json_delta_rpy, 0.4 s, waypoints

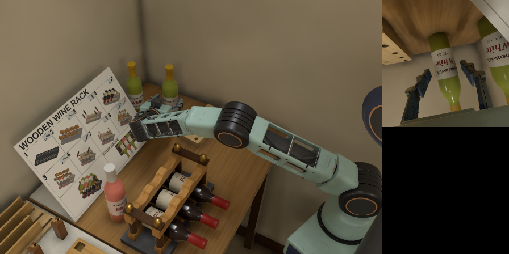R 748 58 100, 53 -76 -38, 82 57 0, 80. Base. Camera -145 724 1070, 53 -47 -71, -65 -76 0

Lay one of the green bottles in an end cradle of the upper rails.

{"arm": {"position": {"x": 7.5, "y": -10.8, "z": -5.5}, "rotation": {"roll": 0.0, "pitch": -0.1, "yaw": 0.3}}, "base": {"forward": -0.1, "left": 0.2, "turn_left": 0.0}}
